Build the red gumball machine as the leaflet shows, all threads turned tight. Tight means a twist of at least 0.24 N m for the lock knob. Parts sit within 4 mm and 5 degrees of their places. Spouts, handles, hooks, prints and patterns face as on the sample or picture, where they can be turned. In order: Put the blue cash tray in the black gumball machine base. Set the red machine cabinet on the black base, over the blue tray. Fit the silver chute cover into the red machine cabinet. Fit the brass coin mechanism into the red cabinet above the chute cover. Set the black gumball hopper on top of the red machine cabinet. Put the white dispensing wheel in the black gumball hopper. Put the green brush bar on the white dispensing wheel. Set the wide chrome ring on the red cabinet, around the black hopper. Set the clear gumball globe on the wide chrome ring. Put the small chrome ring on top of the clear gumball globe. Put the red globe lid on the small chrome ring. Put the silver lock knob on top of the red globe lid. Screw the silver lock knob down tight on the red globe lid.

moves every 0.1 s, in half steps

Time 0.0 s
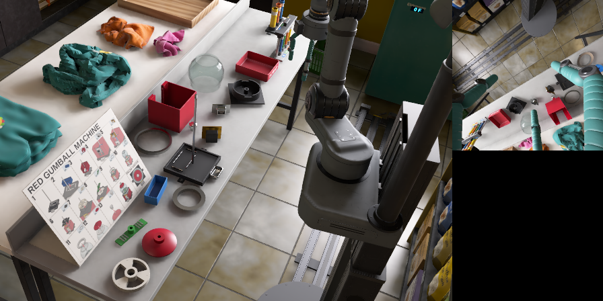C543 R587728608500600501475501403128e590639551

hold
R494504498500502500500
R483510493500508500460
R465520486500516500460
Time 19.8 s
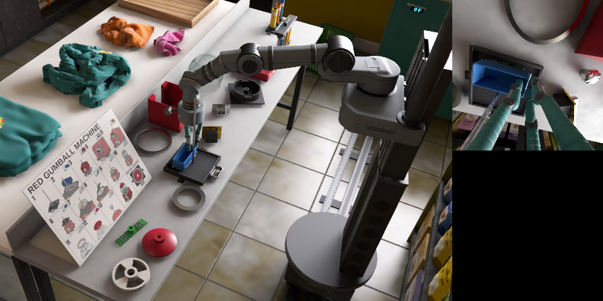C543 R490830612502600498441503581022e538723609

R500422500500498500500
R502418501500494500500
R503430503500486500500
R502450507500466500500
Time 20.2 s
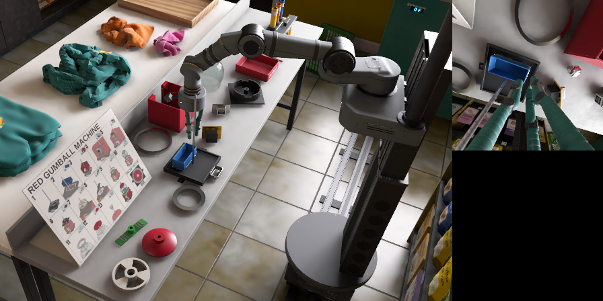C543 R490812612501600498435502576022e537705609

R499466510500448500500
R494474515500436500500
R488476519499432502512
R485480523501430502500
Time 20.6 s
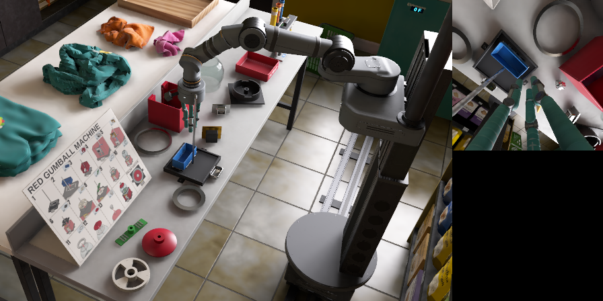C543 R489806616501600499407501538025e538701611

R485482525501430502500
R483482524501428502500
R481484524499430502500
R481486524501430502500
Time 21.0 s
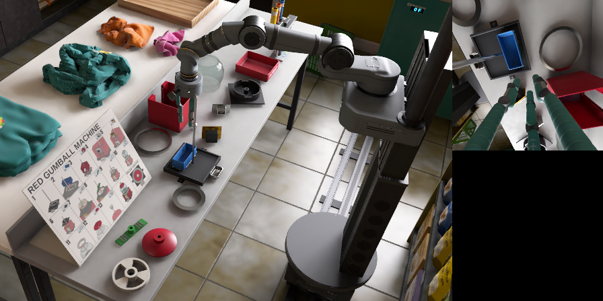C543 R485803621499600500401499486034e538701615

R480486526501430502500
R480486526501430502500
R484486527501430502500
R486486527503428503500
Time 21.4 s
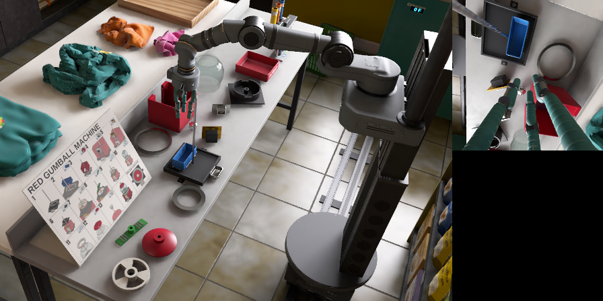C543 R481800627497600501421498439034e538703619

R488484528504428501500
R492484529504430501500
R494486529504430501500
R497484530504430501500
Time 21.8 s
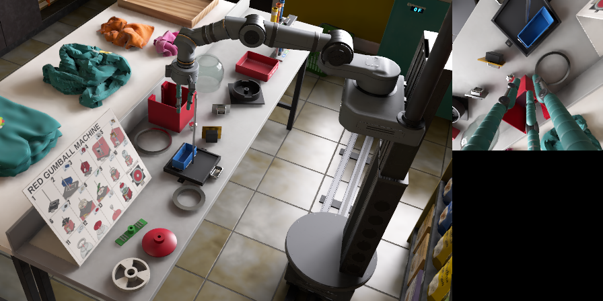C543 R479796633495600502463500407034e538704623

R502484530504430501500
R506484529504430499500
R508484529506430500500
R511484528506430500500
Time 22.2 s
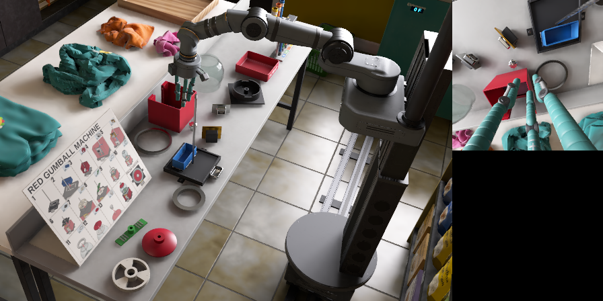C543 R480793639493600504514504401034e540700627

R513484527506430500500
R518486526504430499500
R519488526504430499500
R519488528506430500500
